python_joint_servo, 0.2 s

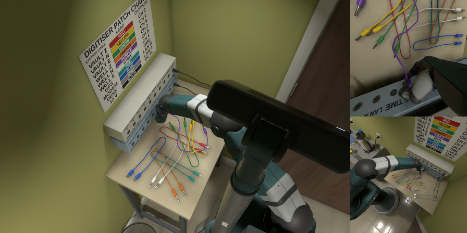R joints -67 53 77 23 -140, 367 647 978, 66 57 -49, -57 -4 -82, 7, tips 22 31 107, 20 60 107, 7 45 62. Torso joints 713. Base. Camera -253 193 2004, 49 29 -82, 46 -89 -4
arm.servo_j([-1.174, 0.918, 1.337, 0.396, -2.447])
arm.gripper.move(0.007)
arm.move_thumb(0.022, 0.031, 0.107)
arm.move_index(0.020, 0.060, 0.107)
arm.move_middle(0.007, 0.045, 0.062)
torso.move(0.713)
base.move(0.000, 0.000, 0.000)

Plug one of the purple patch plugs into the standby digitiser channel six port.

arm.servo_j([-1.166, 0.890, 1.392, 0.370, -2.447])
arm.gripper.move(0.008)
arm.move_thumb(0.021, 0.031, 0.106)
arm.move_middle(0.007, 0.046, 0.062)
